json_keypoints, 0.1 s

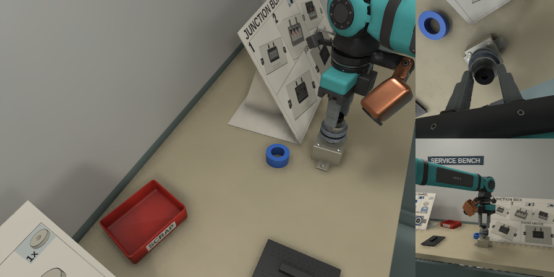R 406 -371 119, 0 0 -100, -46 -89 0, 36. Camera 470 150 566, 28 -65 -71, -95 -29 -11
{"arm": {"points": [406.6, -370.7, 239.1, 419.2, -345.7, 119.1, 393.1, -395.5, 119.1]}}

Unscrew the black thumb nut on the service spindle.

{"arm": {"points": [406.7, -370.7, 239.8, 410.8, -361.6, 119.8, 401.4, -379.5, 119.8]}}
